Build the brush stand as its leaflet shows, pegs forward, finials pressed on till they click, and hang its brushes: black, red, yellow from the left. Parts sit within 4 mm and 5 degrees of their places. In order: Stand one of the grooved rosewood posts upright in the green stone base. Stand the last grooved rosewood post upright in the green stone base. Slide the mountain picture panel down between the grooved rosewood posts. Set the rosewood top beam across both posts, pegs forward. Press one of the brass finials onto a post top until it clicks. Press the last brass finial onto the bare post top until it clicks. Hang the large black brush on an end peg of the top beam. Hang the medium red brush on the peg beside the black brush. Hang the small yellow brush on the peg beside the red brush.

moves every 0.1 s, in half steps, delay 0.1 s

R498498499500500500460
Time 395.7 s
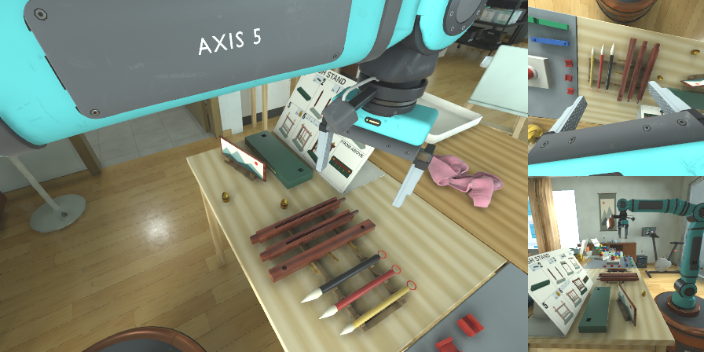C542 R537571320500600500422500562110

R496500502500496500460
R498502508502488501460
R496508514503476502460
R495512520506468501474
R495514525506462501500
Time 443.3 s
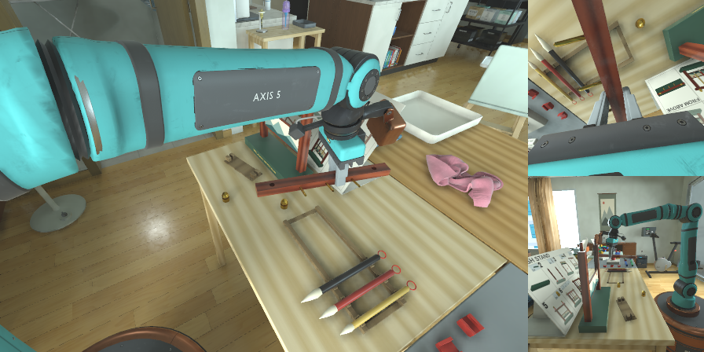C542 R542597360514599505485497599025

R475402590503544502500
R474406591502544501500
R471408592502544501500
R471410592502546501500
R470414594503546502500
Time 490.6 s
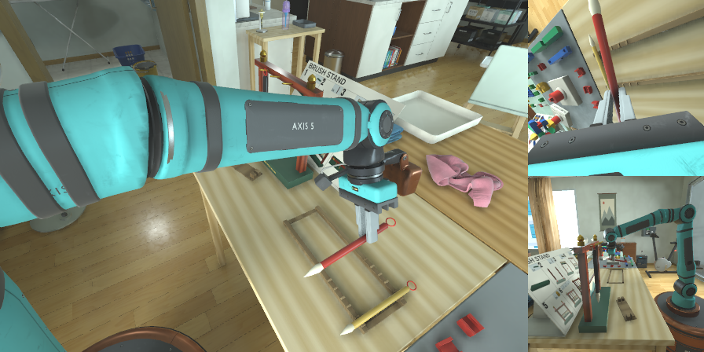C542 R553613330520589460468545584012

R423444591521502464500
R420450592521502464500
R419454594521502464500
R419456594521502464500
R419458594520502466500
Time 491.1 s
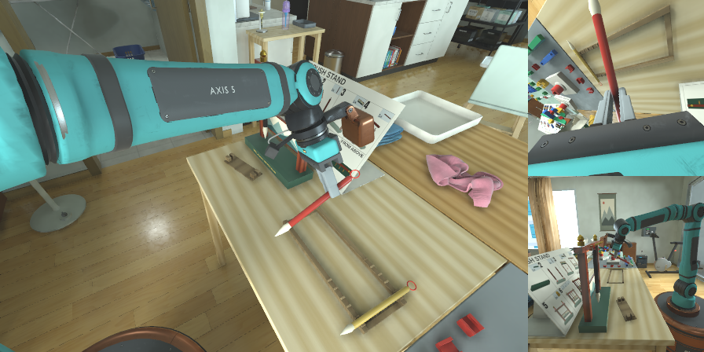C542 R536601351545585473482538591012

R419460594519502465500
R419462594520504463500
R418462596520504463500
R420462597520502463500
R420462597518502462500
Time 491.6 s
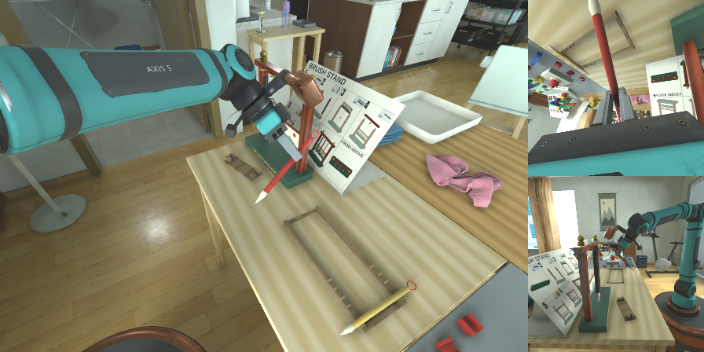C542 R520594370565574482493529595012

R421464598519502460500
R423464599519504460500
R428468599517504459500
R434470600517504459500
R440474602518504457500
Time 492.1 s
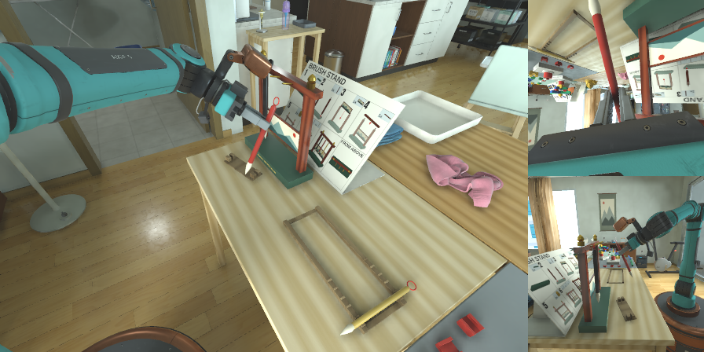C542 R503586393584553489503517599012

R459478606517504459500
R479486611516504461500
R508498605512504468500
R533506589510502476500
R548510563
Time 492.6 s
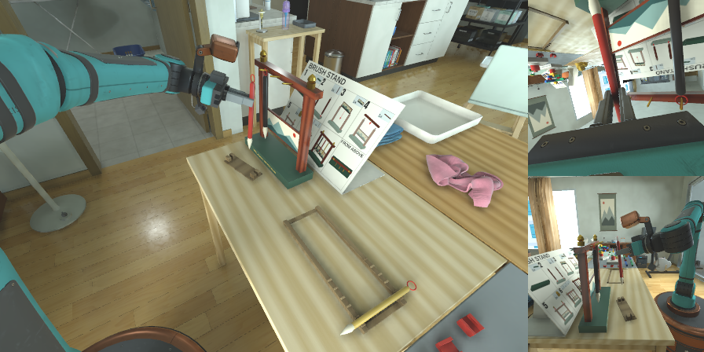C542 R495582417596527491509503600012

R552512542
R540508523501500498500
hold
hold
hold
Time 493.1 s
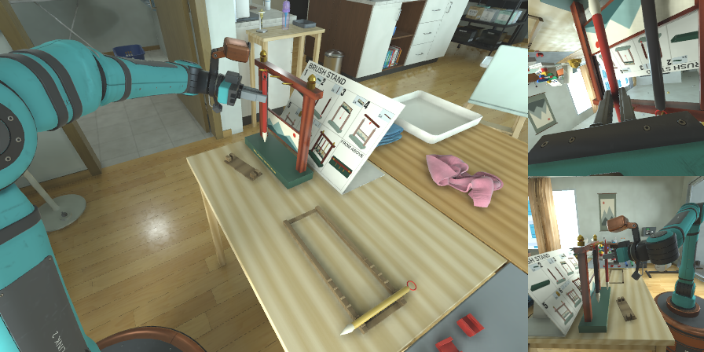C542 R504585427597521491510500600012

hold
R501498498
hold
hold
R502498497
R503498495
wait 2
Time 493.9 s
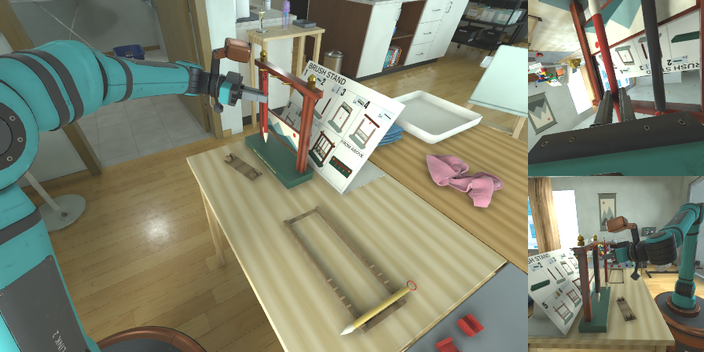C542 R505585427597521491509500600012

hold
R506498501501500498500
R513502505
R522504510
R527506514
R530506513
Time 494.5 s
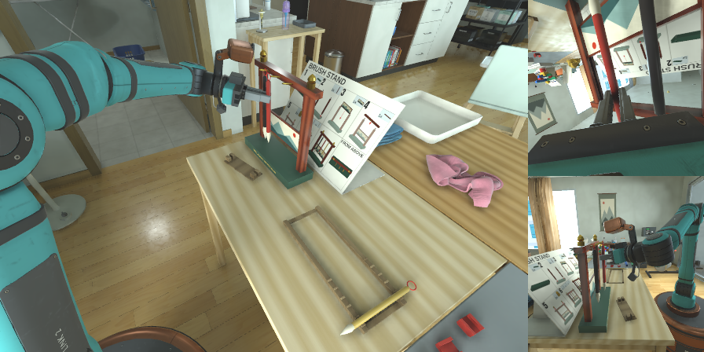C542 R508586429597521491509500600012

R528508512
R521510508
R511510504
hold
hold
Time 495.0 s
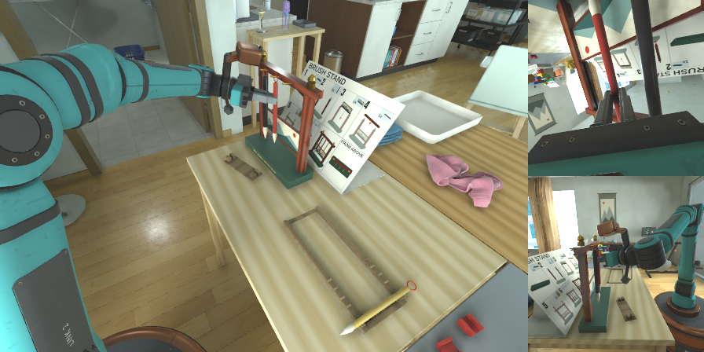C542 R512589431597521491510500600012

hold
R501500498500500500521
hold
hold
hold
R485496498
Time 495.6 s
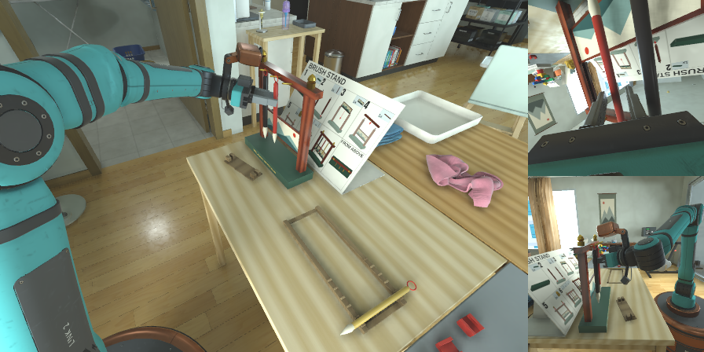C542 R512589431597520491510500600033

R463496499
R437494497499498502500
R416490492499498506500
R420488474497496517500
R443486448494494529500
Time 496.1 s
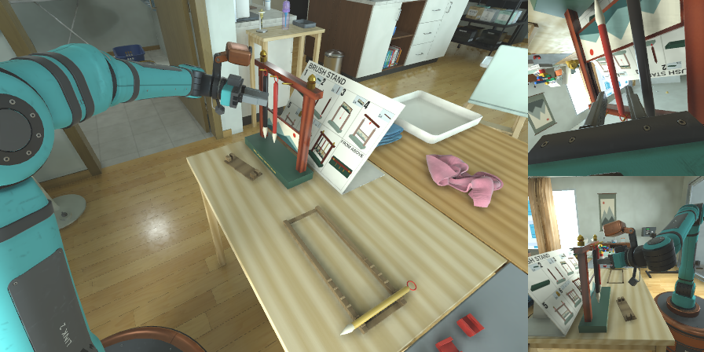C542 R503588431597521491509500600033

R480486423491494539500
R512486409490492545500
R534490404489492547500
R546490402491492546500
R555490400491492546500
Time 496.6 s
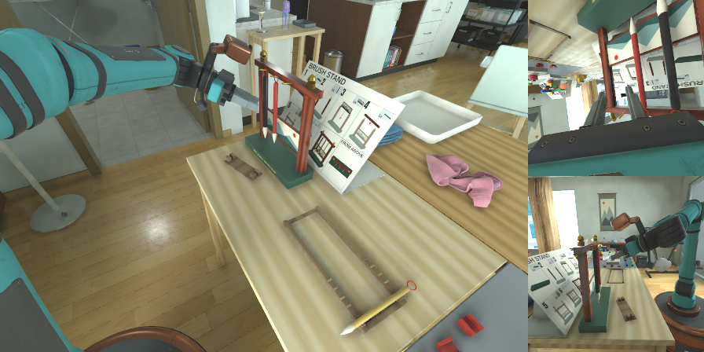C542 R499586414586550494502509600033

R561492397491492546500
R568494394491492546500
R573498392491492546500
R576500391491492546500
R579504393491492543500
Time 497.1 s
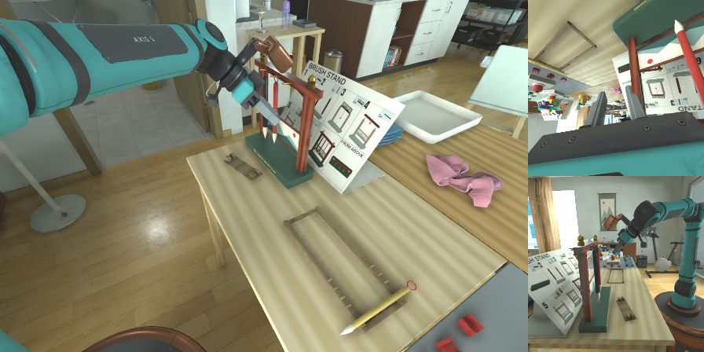C542 R513586391564577495491515599033

R581506394491492543500
R582510397491492543500
R582512397491492543500
R582516397489492542500
R583520398489492542500
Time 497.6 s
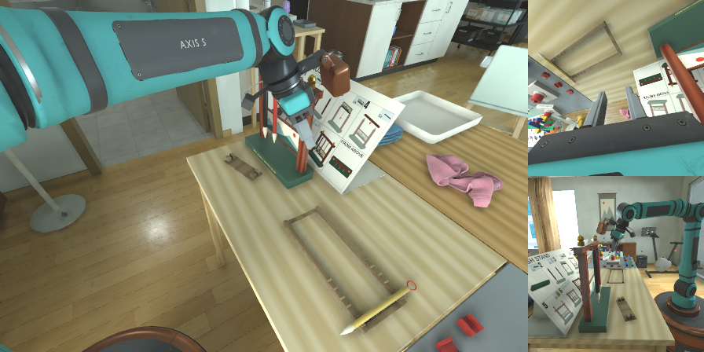C542 R529588370538592493481516597033

R582524400490492541500
R582526400492492542500
R579528398492490542500
R578532400492490542500
R575536400490490541500
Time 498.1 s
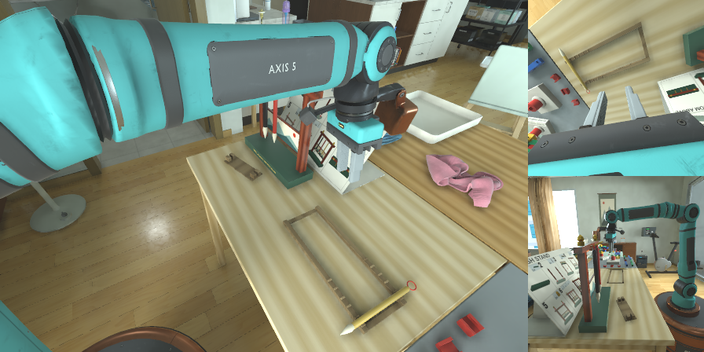C542 R549594345504599488468513594033

R574542402490492541500
R572546401492492542500
R567554402492492542500
R561564404493492540500
R550576411493492535500
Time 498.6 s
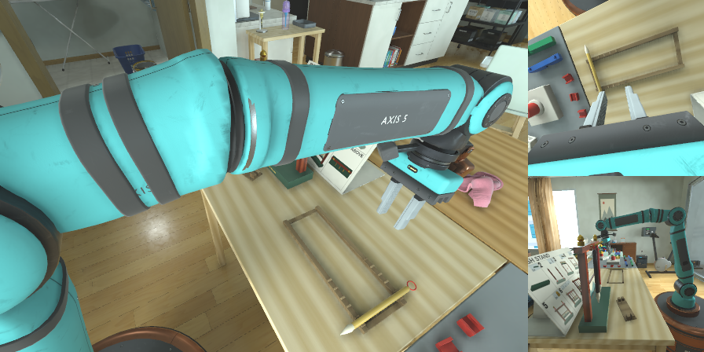C542 R564603326476596482459507591033

R540588421493492531500
R523592437496494523500
R510592455495496516500
R498582471498498508500
R491568483
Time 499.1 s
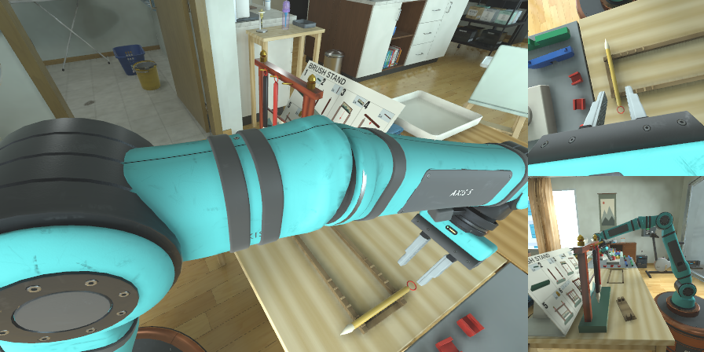C542 R573625309456587477454500589033

R491546492
R492524498
hold
hold
hold
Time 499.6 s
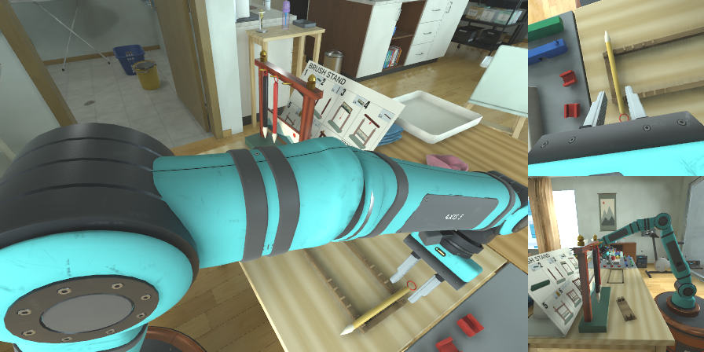C542 R571633307456586477453500589033

hold
hold
R497496501
R495496501
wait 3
R495514497
R491532495
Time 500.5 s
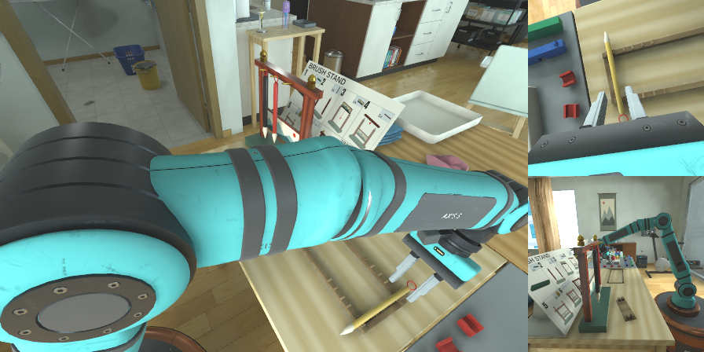C542 R571633308456587477453500588033

R487546495
R489546496
R489538496
R492526498
R495514497
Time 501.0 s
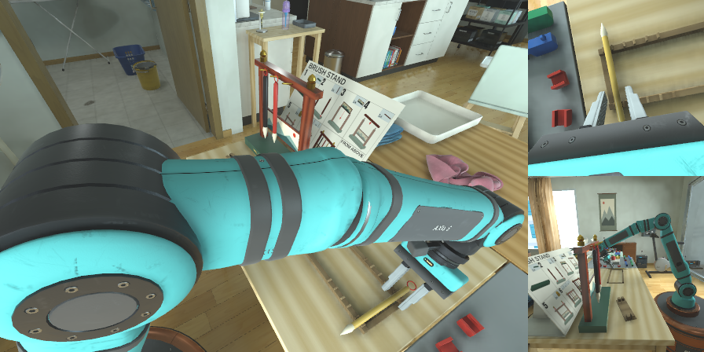C542 R569642307456586477453500588033

hold
hold
hold
R497496501500498500467
hold
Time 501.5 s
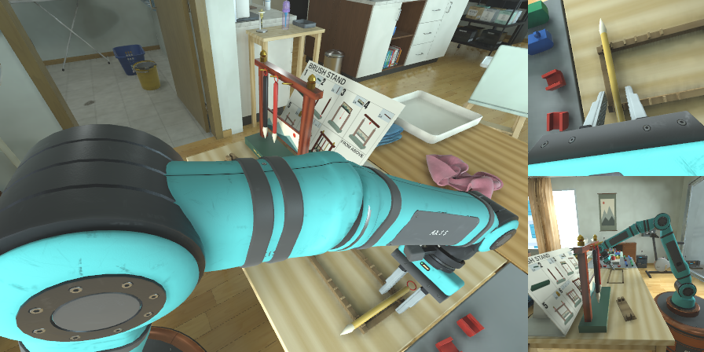C542 R569644306456587477453500588025

hold
hold
R498494499
R498474499
R497448501
R490422508502502497500
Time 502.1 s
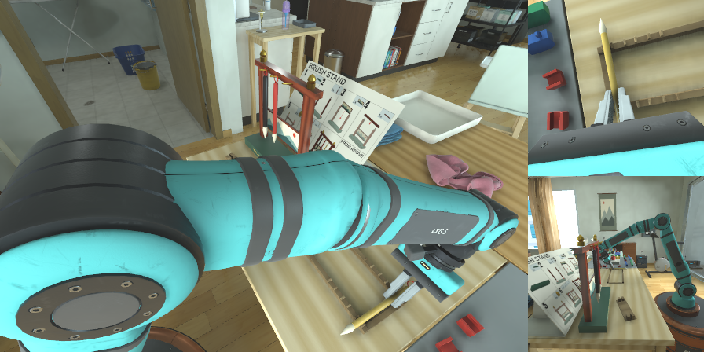C542 R569642306456586476453500588011

R483404518503502490500
R468396535507502483500
R454394550510502476500
R441404568511502469500
R431414578514502464500
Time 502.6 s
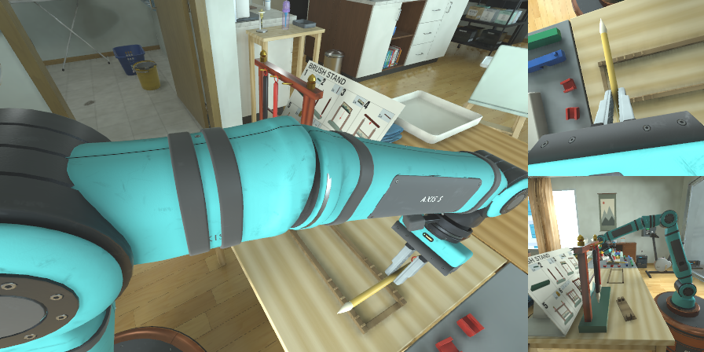C542 R565623312463591480454501589011

R424428585516502461500
R422436589517502459500
R420444592518504457500
R418450596520504458500
R415452596520502458500
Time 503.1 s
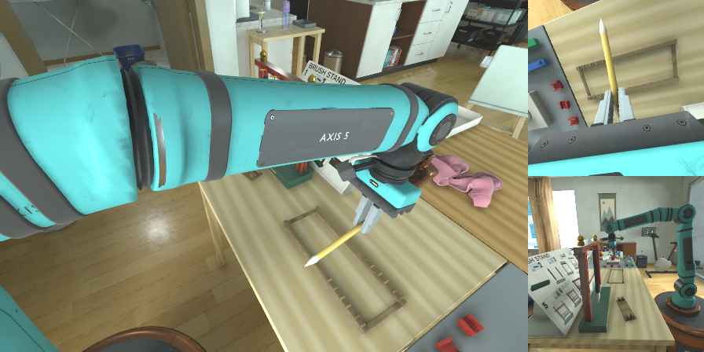C542 R547607333495600491457505590011

R414454598520502458500
R414456598520502458500
R414458598520502458500
R413458600520500458500
R415460601522500459500
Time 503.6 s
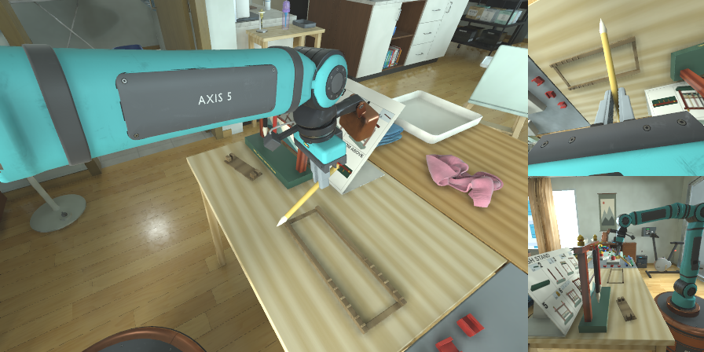C542 R529597355527596505460507592011

R415460601523500458500
R417460602523500458500
R419460606523498458500
R423462608524498459500
R430464610524498459500
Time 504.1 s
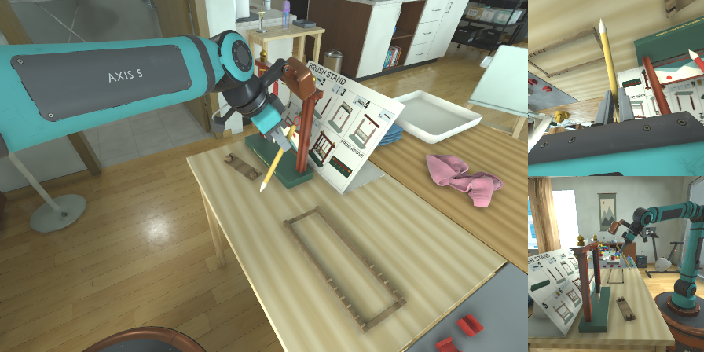C542 R511588377556581519462505592011

R440468613524498459500
R462476619523496460500
R487484620521496464500
R518496608517498471500
R541506587511498481500
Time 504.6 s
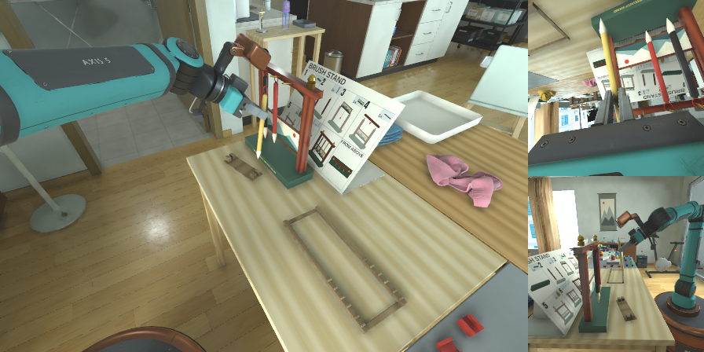C542 R502583401575559531462501592011

R550510560506498490500
R548510537
R532506517
hold
hold
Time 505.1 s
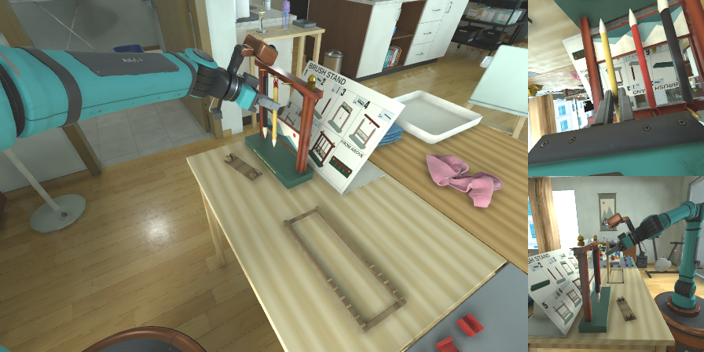C542 R511585414580550534461500592011

hold
hold
R500498500
hold
R501498498
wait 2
R506500501
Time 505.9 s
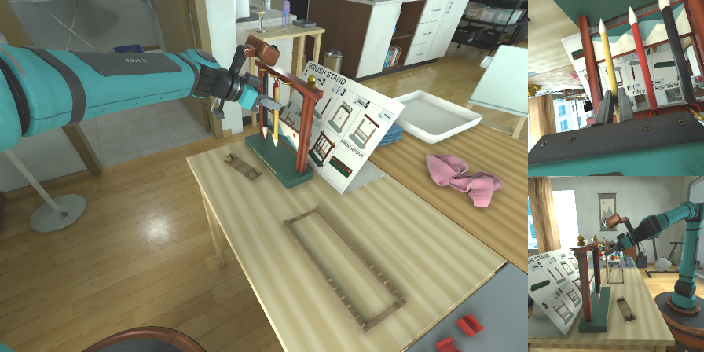C542 R512585415580550534461500592011

R513502505
R523506511
R529506515
R530506513
R526506511
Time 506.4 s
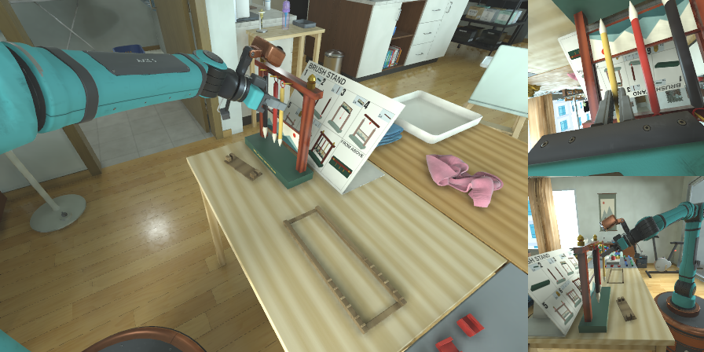C542 R516587417580550534461500592011

R518508508500500500500
R510510506
hold
R501502498
hold
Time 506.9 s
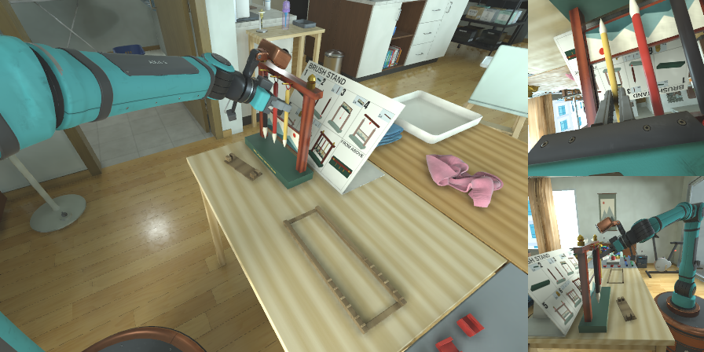C542 R519589419580550534461500592011

hold
R501500498499500502533
hold
hold
hold
hold
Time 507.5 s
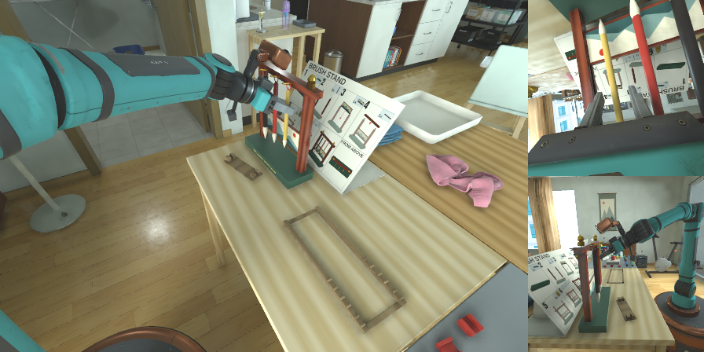C542 R520589419579551534461500592044

hold
R488496493
R468492483
R443488471
R422482459
R414478454
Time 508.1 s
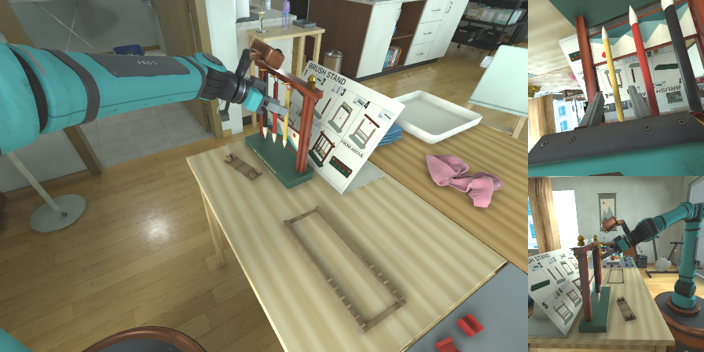C542 R511588415579551534461500592044

R415474452
R425476454
R439478462
R456484472
hold
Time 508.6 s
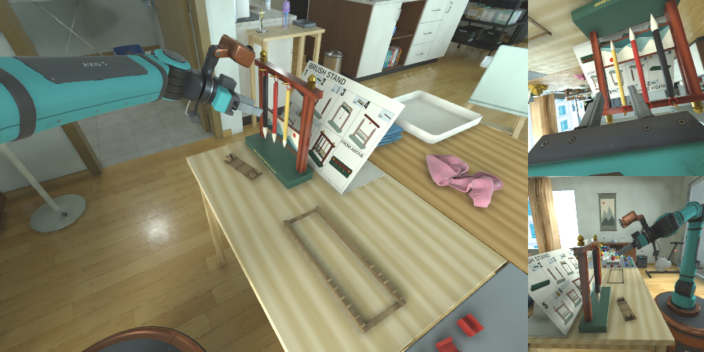C542 R496583407579551534461500592044

hold
hold
R499498497
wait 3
R500498496
R499496495
hold
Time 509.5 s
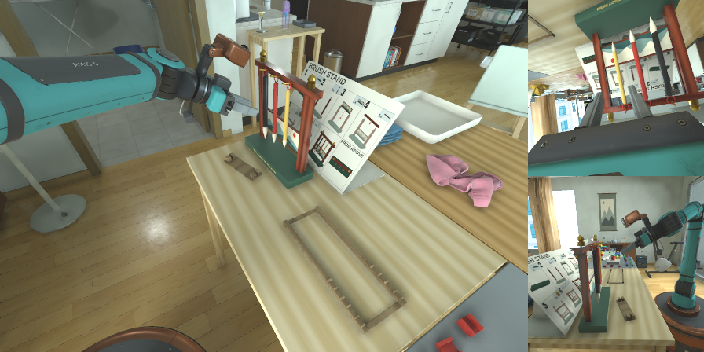C542 R494583405579551534461500592044

hold
hold
hold
hold
hold
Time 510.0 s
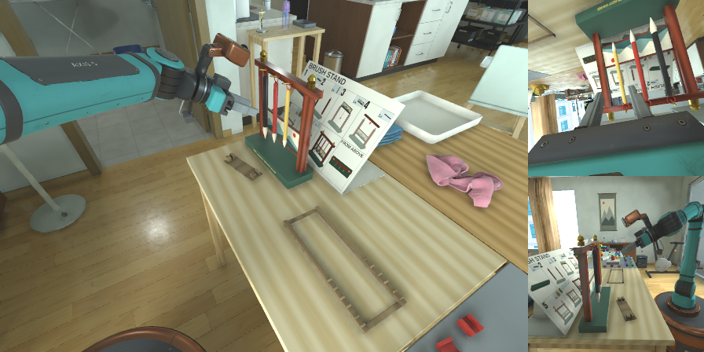C542 R494583405579551534461500592044

hold
hold
hold
hold
hold
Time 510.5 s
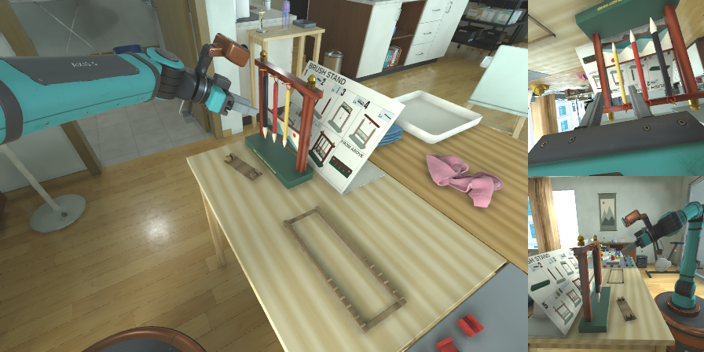C542 R494583405579551534461500592044

done
